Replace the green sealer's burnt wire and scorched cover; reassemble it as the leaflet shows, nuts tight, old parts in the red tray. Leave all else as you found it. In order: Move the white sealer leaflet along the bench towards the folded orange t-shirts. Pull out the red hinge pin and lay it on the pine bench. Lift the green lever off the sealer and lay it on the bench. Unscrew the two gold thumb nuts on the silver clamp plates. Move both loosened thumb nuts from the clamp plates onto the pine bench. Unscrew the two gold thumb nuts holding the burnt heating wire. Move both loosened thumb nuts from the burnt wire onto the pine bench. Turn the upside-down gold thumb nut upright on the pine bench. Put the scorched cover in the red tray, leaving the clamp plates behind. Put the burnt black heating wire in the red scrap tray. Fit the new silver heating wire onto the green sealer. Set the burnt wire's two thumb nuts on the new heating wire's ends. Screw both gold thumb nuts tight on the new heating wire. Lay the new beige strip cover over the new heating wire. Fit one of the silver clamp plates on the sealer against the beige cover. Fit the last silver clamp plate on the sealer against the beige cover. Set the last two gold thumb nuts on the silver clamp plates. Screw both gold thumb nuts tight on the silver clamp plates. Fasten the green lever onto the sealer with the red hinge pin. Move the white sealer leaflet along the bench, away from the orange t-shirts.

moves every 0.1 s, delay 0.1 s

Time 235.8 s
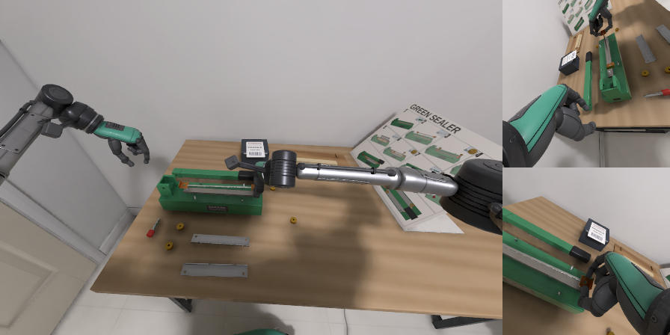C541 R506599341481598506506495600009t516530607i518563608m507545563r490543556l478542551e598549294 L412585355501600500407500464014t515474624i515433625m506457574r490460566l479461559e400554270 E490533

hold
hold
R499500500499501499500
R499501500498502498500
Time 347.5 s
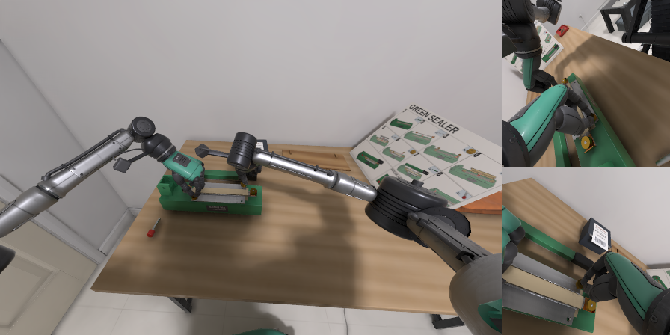C541 R497599350499600500526500597000t509544622i517550623m507543570r490540561l479540555e574565300 L458599336500600501404500528000t515462624i516445625m506456566r490459558l479460553e402561269 E490533

R498497500500505499500t507510497l500500498 L499498501500506500500t500492498i501507498m500499498r499499499l500499499
R499497501501473500500t506509497i501492497m500500497r500501497l500500498 L499498500500473500500t500491497i501509497
R500497500501450500500t504494502i498506502m500500506r499502505l500499502 L499498500500450500500t500491497r499499499
R501499498500440500500t504494502r500500507l500499503 L500499500500440500500t500495498i501508497m500500499r500499499
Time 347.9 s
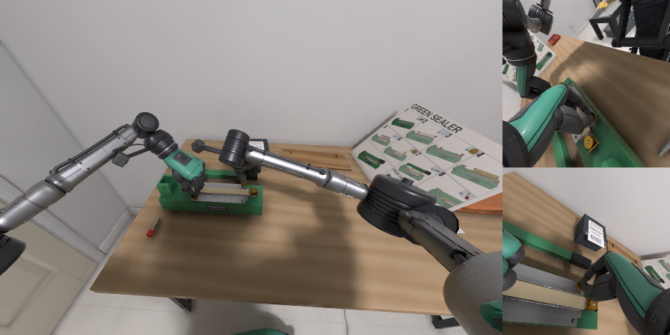C541 R496598349500600500518500598000t511543622i517551623m507544566r490540558l479540553e571565300 L459599335500600500402500521000t516457623i516444626m506455563r490458557l478459551e405560270 E490533

R500499499500438501500 L499499500501439500500t499506502i500499500m500502511r500502510l501502508e466501461
R500499500500440502500t502498501r500499503l500500502 L500500499501441499500
R501499500500443502500m500500502l500500502 L501500499501443499500r500501508e485506475
R501499500500446502500 L501500500501445499500m500500502r500500502
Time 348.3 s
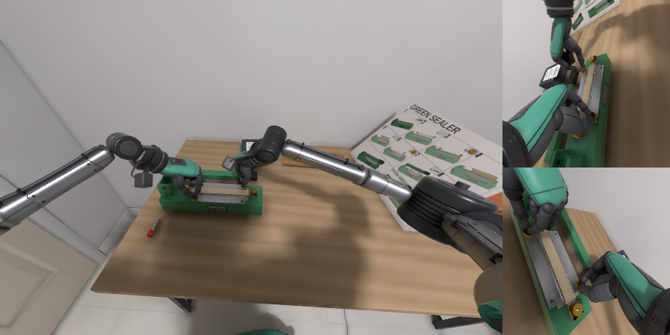C541 R496599349501600500437501578000t515538624i516556625m507543573r490540566l478539557e588561296 L458599335499600499420499440000t515461624i516445625m506457573r490460565l479461558e391562256 E490533

R500499501500447502500l500500502 L501500501501447500500m500499501
R500499502500447502500 L500500501501447500500
R500499501500445501500 L501500500501446500500
R499499501499443501500l501500501 L500500500500443501500
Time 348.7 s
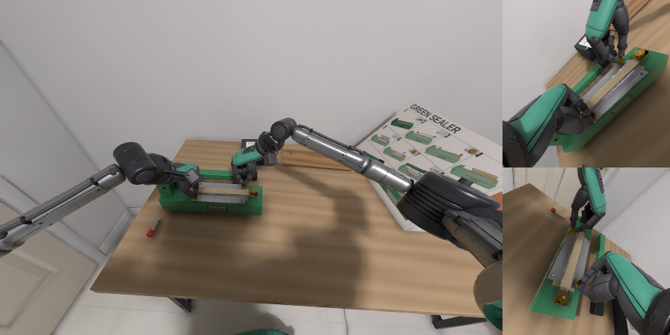C541 R497599349501600501400501502000t515538625i516557625m507543575r490540566l478539559e584559298 L458599335501600500494500400000t515462624i516444625m506456575r490460566l479461559e393568254 E490533

R499499500499441501500i500499500 L500500500500440501500
R499501499499450501500 L500501501500449501500
R499504499500472500500 L501505500500472501500
R500506499500502499500 L501506499499503501500
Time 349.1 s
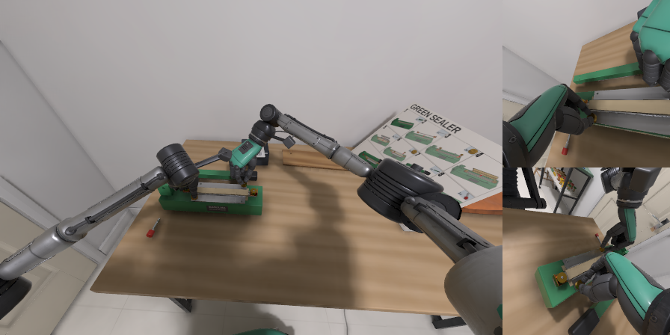C541 R496599349499600500419499442000t515538625i516556625m507543575r490540566l479539560e570558303 L458599335501600501556500417000t515462624i516444625m506456575r490460566l479461559e404573262 E490533

R501505500500534499500e533508489 L501506498499534501500
R501505500500553499500e549509483 L500506498499553501500
R501505500500559500500 L500506498499558501500
R501505500499558501500i500501501 L500506499499558501500t500501500
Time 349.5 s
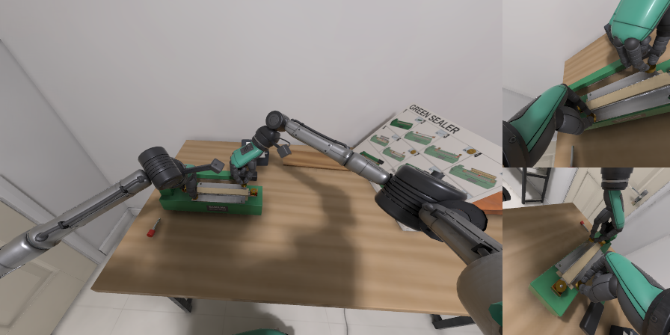C541 R496600350501600501401501487000t514538624i516555625m507543575r490540566l479539560e578559301 L458599336500600501510501401000t515461624i516443625m506456575r490460566l479461559e398571258 E490533

R501505500499556501500t502500500e525510484 L500506499499557500500
R500505499500554500500e507526484 L499506499499555500500e486478496
R500505499500554500500e493533487 L498506499499554500500e494481505
R500505500500555500500 L498506500499554500500i500501501
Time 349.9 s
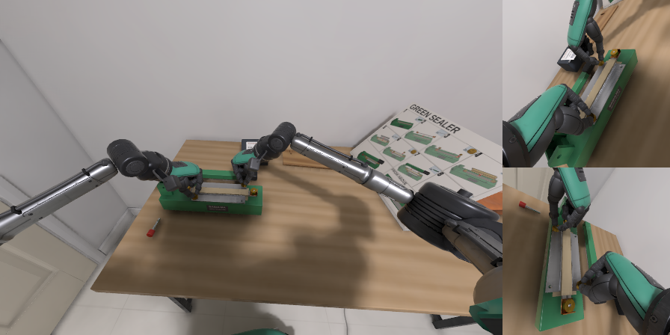C541 R496599349500600501427500568000t515538624i516556626m507543575r490540566l479539560e587567293 L458599336499600501429500430000t515462624i516443625m506456575r490460566l479461559e389561254 E490533

R500505501500558500500 L499506500499557499500
R500505501499561500500e466511508 L499506500499560500500
R500505500499562500500t500499500e456508511 L499506501499562500500
R500505500500562499500e448507511 L499506501499563500500
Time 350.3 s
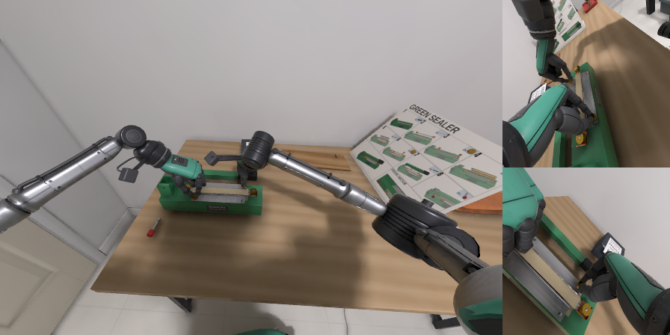C541 R496599350499600500491500600000t516538624i516556626m507543575r490540566l479539560e579572295 L459599336500600501400500494000t515462624i516445626m506456575r490460566l479461559e395561262 E490533

R500504500500547499500i499501499e457505507 L499504500499547500500i500500499
L499504500499523500500i500499499
R500503499500506499500t499500500
hold
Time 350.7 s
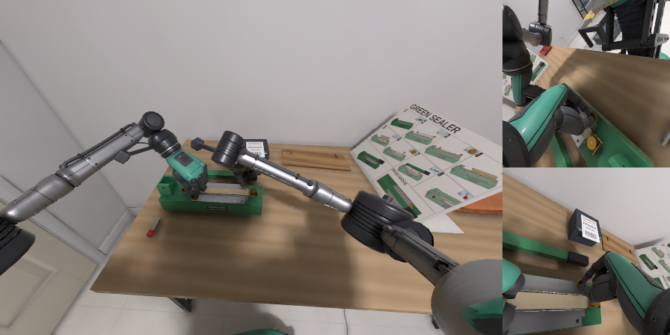C541 R496599349499600501541500591000t516538624i516557625m507543575r490540566l479539560e564573297 L459599335501600501411501545000t516462624i516444625m506456575r490460566l479461559e407558273 E490533

Ri500499500 Lt499501501
R500500501 L500500501500500500500
Ri500498500
hold
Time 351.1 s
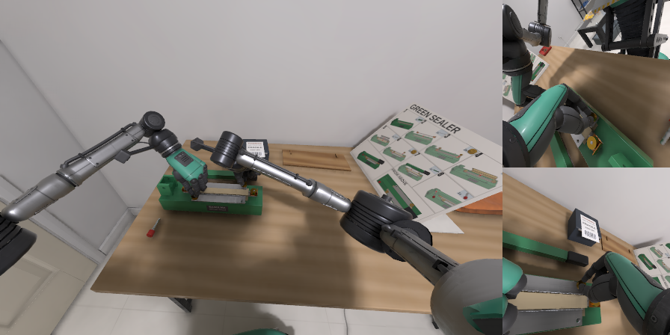C541 R496599349500600501542499591000t515538624i516557625m507543575r490540566l479539560e563573297 L459599336501600500411500545000t515462625i516444625m506456575r490460566l479461559e407558274 E490533

hold
L500501500
Rt499499500i500498500 Lt499502500
R500500499 L500500500
R500498499500501500500 L499499499499501500500i500500501
R500498500500486500500 L499499499499486500500
R500499500500462500500t501501500 L500500500500462500500
